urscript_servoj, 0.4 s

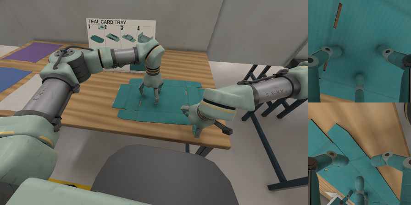R joints 102 29 -107 138 -144 99 141, 415 -102 840, 40 1 -92, -47 86 -20, 44, tips 0 -30 133, 26 15 132, -26 15 132. L joints 89 23 -92 85 -125 107 -3, 546 103 817, 0 0 -100, 85 -52 -1, 73, tips 0 46 146, 38 -25 146, -37 -21 146. Torso joints 245. Base. Head 10 48. Camera 102 15 1279, 65 12 -75, 18 -98 0
servoj([1.7869, 0.5045, -1.8744, 2.4055, -2.5193, 1.7232, 2.4600]) # right
rq_move(176) # right
set_thumb([0.000, -0.030, 0.133]) # right
set_index([0.026, 0.015, 0.132]) # right
set_middle([-0.026, 0.015, 0.132]) # right
servoj([1.5583, 0.4054, -1.5985, 1.4894, -2.1764, 1.8705, -0.0601]) # left
rq_move(124) # left
set_thumb([0.000, 0.046, 0.146]) # left
set_index([0.038, -0.025, 0.146]) # left
set_middle([-0.037, -0.021, 0.146]) # left
set_torso([0.245])
set_base([0.000, 0.000, 0.0000])
set_head([0.1818, 0.8435])

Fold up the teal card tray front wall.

servoj([1.8066, 0.6567, -1.9109, 2.4589, -2.5357, 1.6805, 2.3889]) # right
servoj([1.5496, 0.3067, -1.5967, 1.4230, -2.1812, 1.8651, -0.0266]) # left
rq_move(120) # left
set_index([0.037, -0.021, 0.146]) # left
set_middle([-0.044, -0.022, 0.147]) # left
set_torso([0.244])
